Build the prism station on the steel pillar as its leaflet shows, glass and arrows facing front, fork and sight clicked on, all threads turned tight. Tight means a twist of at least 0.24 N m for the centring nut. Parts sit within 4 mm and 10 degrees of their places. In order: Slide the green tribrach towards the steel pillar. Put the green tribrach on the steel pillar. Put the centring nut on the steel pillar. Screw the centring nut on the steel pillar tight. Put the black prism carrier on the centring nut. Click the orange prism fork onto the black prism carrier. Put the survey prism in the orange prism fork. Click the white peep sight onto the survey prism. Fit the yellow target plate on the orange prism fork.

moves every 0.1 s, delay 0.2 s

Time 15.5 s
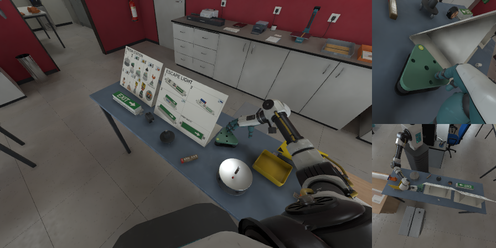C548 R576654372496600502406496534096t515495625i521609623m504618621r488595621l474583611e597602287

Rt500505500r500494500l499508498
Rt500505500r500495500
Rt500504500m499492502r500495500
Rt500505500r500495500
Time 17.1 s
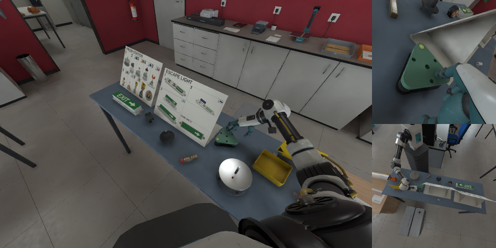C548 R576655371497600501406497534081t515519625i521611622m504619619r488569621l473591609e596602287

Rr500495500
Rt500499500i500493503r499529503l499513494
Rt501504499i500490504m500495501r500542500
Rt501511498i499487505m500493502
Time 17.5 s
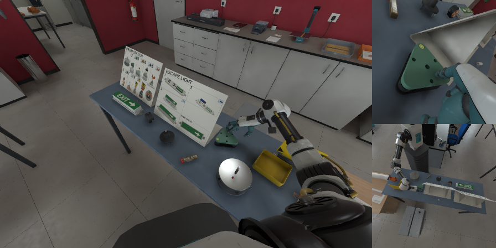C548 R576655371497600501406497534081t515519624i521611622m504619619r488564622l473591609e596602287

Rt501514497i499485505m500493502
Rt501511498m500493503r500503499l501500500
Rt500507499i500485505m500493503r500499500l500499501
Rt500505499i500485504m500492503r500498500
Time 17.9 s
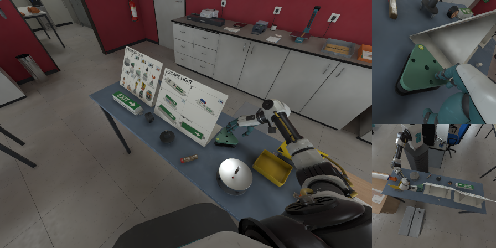C548 R576655372497600501406497534066t516531622i521608623m504615620r488604622l472603603e597602287

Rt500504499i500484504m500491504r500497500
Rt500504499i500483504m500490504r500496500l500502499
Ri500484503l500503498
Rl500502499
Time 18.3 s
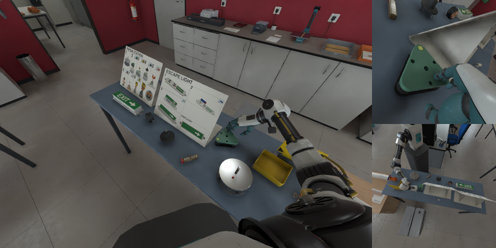C548 R576654372496600502406496534057t516537621i521605624m505613622r488601622l472602604e597602287

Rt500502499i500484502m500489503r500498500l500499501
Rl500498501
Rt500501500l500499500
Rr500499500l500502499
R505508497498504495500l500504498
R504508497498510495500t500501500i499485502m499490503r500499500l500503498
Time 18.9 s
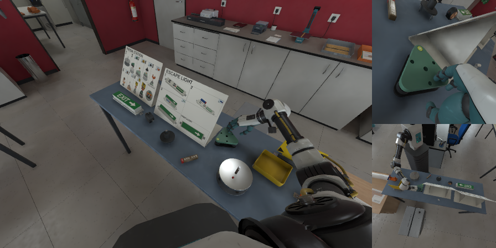C548 R576654372496600502406495534052t516540620i521602624m505612623r488598622l472601604e597602287

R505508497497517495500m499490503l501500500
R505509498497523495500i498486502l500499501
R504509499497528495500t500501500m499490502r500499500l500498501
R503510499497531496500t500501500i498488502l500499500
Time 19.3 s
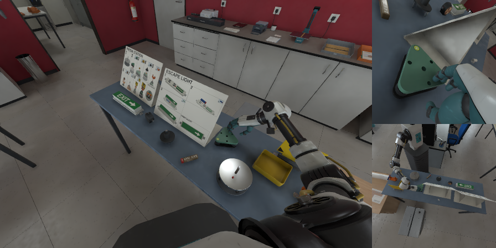C548 R576654372496600502410495544049t516541620i522599625m505610624r488597622l472603603e600601284

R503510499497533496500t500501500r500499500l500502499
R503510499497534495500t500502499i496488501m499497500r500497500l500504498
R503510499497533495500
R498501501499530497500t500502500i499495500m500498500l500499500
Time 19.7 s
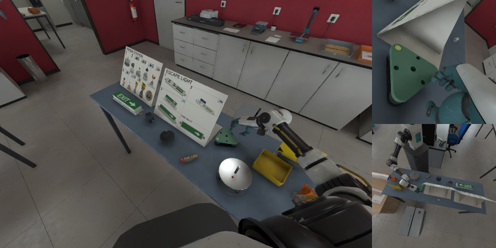C548 R576654372496600502434496575042t516542620i525596626m505600626r488596622l472603603e605599276

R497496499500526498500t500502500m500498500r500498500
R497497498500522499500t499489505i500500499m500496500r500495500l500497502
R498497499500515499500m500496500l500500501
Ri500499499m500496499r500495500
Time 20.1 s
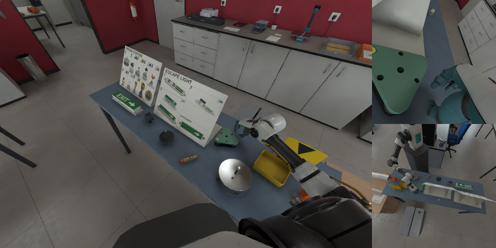C548 R576656370499600500470500595032t516544620i521584627m504598626r488593622l472604602e601606269

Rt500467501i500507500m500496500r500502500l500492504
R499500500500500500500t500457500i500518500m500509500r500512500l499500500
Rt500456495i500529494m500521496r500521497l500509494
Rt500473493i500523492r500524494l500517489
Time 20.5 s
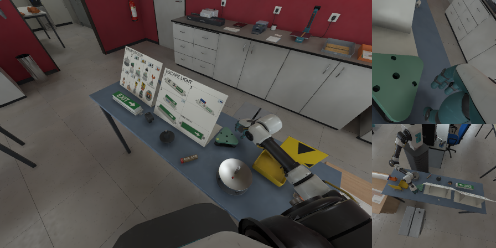C548 R576656371500600500483500598048t515526625i521585626m504592625r488588622l472600605e599609268

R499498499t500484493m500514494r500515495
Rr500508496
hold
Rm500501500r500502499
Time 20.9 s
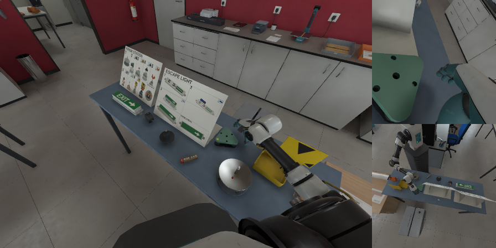C548 R576656371500600500483500598096t515482619i521615619m504614621r488614617l472612597e598609268

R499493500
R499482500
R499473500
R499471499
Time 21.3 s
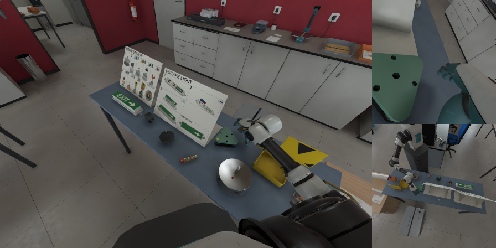C548 R576656371500600500483500598096t515478617i521616618m504617619r488617615l472614595e599608268

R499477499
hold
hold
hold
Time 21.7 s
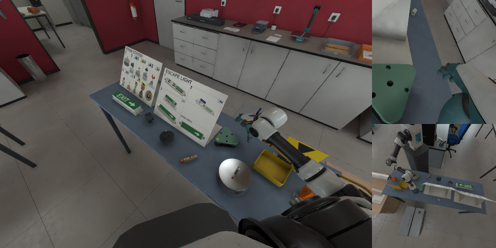C548 R576646371500600500483500598096t515478617i521616618m504617619r488617615l472614595e605600270

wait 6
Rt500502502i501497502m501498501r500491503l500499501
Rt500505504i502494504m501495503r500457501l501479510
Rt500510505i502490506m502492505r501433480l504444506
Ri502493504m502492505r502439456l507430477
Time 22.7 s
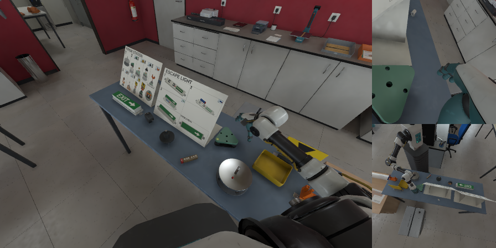C548 R576645371500600500483500598096t515478618i521615619m504617620r488615616l472614595e606600270

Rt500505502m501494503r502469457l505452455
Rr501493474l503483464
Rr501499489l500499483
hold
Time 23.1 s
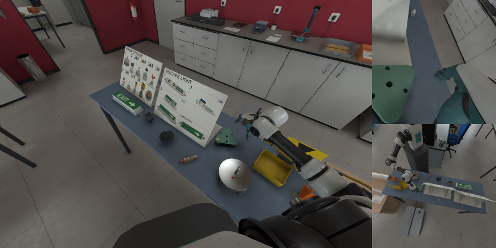C548 R576645371500600500483500598096t515487623i524607624m506607625r489541578l479539578e606600270

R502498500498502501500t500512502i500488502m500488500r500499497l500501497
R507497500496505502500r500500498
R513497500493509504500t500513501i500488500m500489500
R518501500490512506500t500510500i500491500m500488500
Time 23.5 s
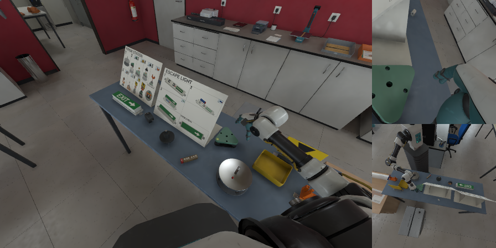C548 R577645371499600499483501599096t515491624i524603625m506603626r490540567l478539560e606600270

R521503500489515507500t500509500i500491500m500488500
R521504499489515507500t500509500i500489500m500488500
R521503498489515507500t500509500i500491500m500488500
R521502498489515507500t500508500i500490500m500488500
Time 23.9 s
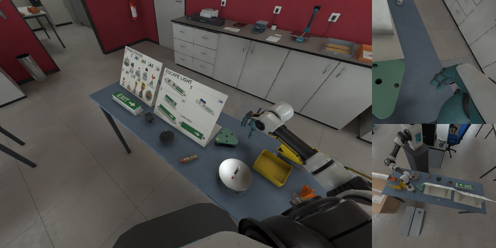C548 R583646370491599488498512599066t515506625i524587626m506586626r490540566l478539560e608596273

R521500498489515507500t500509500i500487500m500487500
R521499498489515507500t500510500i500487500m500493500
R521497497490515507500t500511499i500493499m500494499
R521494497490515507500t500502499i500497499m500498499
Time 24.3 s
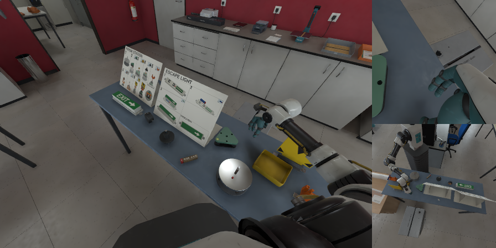C548 R591647369477594476517528595040t515517625i524573626m506571626r490540566l478539560e608593276

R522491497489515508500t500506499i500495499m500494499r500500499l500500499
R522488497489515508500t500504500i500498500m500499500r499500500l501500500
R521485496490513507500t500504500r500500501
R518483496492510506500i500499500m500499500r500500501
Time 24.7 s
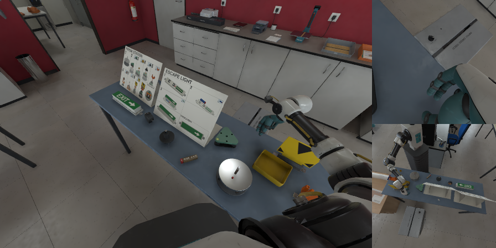C548 R600645368461587469532544584025t515525624i524565625m506564625r490540566l478539559e608590280

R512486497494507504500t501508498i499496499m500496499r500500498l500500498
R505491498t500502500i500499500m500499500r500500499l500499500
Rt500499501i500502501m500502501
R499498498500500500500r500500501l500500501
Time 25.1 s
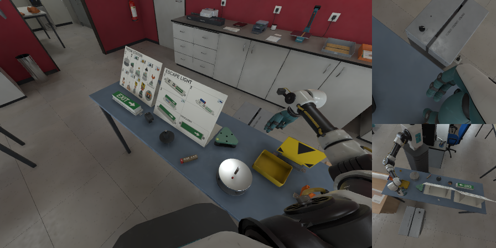C548 R607640367449579467539556573017t515530624i523562625m506562625r490540566l479539559e608586284

hold
hold
hold
hold
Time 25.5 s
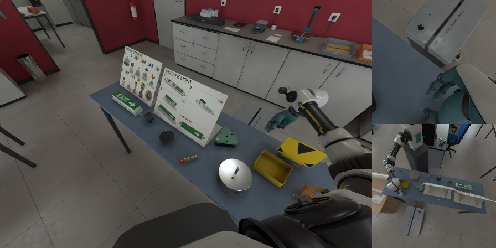C548 R607639367448579466539557572019t515529625i523564626m506564625r490540566l479539560e608586284

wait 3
B502501505
B508503519
B514507537
B519510550
B521510553
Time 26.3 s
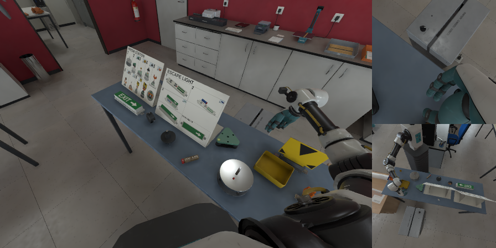C548 R607639367448579467539557572019t515529625i523564626m506564625r490540566l479539560e607586285

B519509546
B512506531
hold
hold
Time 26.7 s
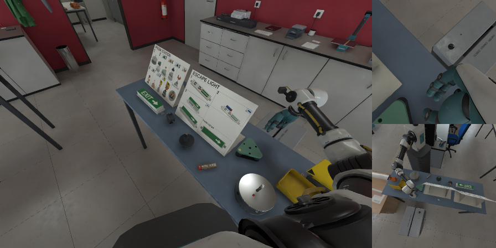C549 R607640366448579466539557572019t515529625i523564626m506564625r490540566l479539560e609586282

hold
hold
hold
hold
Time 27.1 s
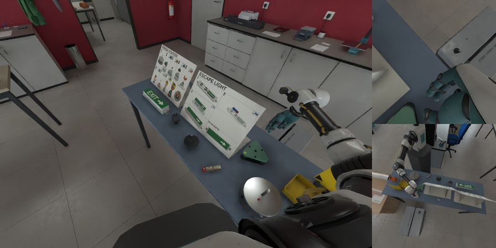C548 R608639366448579466539557572019t515529625i523564626m506564625r490540566l479539560e609585284

hold
hold
hold
R500500494498503502500
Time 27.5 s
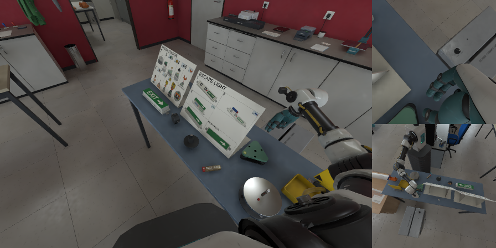C548 R607640366448579466539557572019t515529625i523564626m506564625r490540566l479539560e609586283

R499503490495506504500
R500505486492509506500
R501505484490511507500
R501504484489512507500
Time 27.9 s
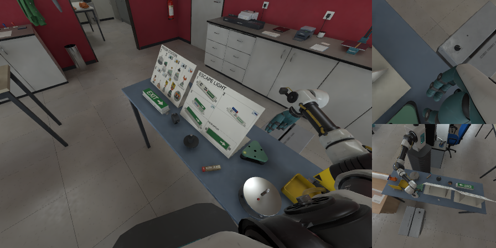C548 R607640365445576466541560569019t515529625i523564626m506564625r490540566l479539560e609585283

R501504484489512507500
R500503485489512507500
R500503485488511506500
R499502486488511506500
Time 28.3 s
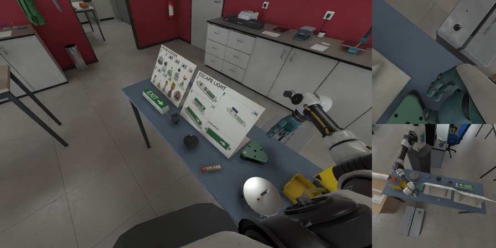C548 R607642359432565466544573552019t515529625i523564626m506564625r490540566l479539560e609585283

R499503486488511507500
R498503486488511507500
R498504486488510506500
R498505488490508505500
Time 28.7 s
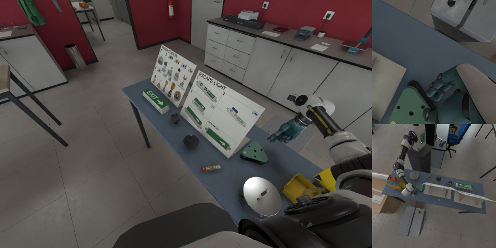C548 R607644354421552468543584532019t515529625i523564626m506564625r490540566l479539560e609585283

R498506491492506504500
R497503494495504502500
hold
hold
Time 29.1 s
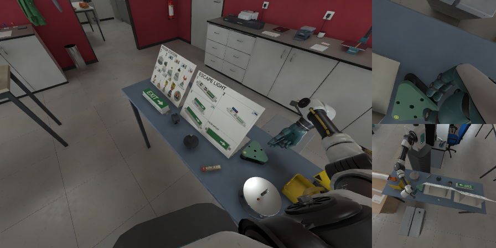C548 R607646350414541471539591515019t515529625i523564626m506564625r490540566l479539560e607588285

hold
hold
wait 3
R497510499
R495522499
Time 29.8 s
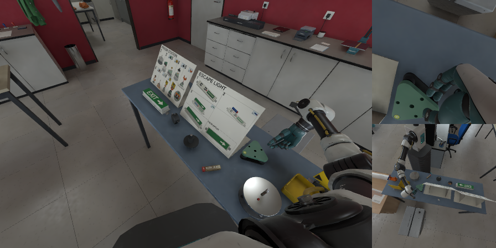C548 R606646349413541471539591513019t515529625i523564626m506564625r490540566l479539560e607588285

R490526497
R487521496
R483511494
R480503492501500500500
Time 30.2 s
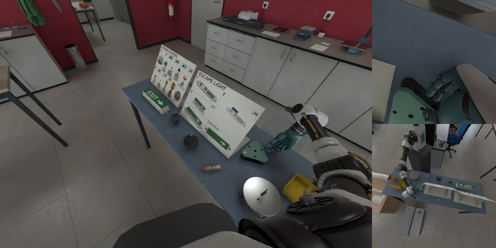C548 R604655349413540471538591512019t515529625i523564626m506564625r490540566l479539560e603592287

R478498491
R479498491
R487498495
R494498498
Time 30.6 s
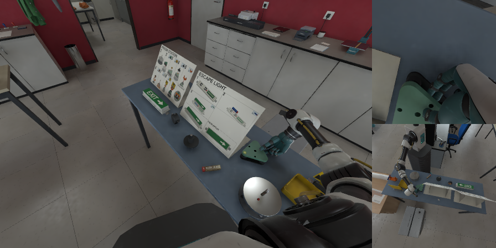C548 R597657347413541472539591513019t515529625i523564626m506564625r490540566l479539560e606593281

hold
R499498499
Rt500507500i500494500m500495500
hold
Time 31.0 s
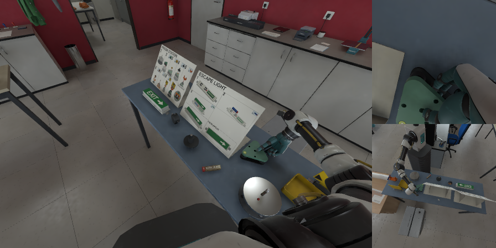C548 R594657346413541472538591513019t515529625i523564626m506564625r490540566l479539560e607592278

Rt500507500i500493500m500494500
Rt500501499i500498499
Rt500510497i499494498m500496498r500500499l500500499
Rt501519493i498490496m500493496r500500497l501500497
Rt502525490i498487495m499490494
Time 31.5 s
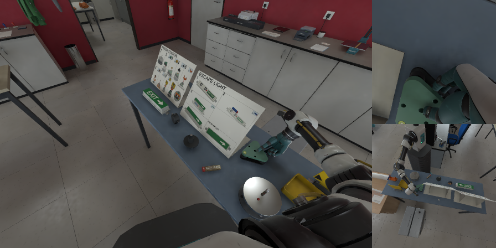C548 R595657346413541472538591513011t515533625i524559626m506559626r490540566l479539560e607592278

Rr500500497l501501497
R499496499m499489495r500500497
R499487499i497487495r500500497l500500498
R500476499r500500497l500500498
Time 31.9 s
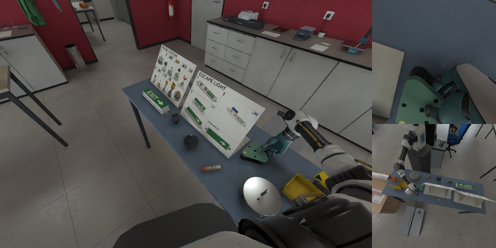C548 R594657346413540472538592513008t515536624i524559626m506559625r490540562l479540556e607592278

R500468500
R499465499t502520492i498486495r500501497l500501498
R499466499
R499469499
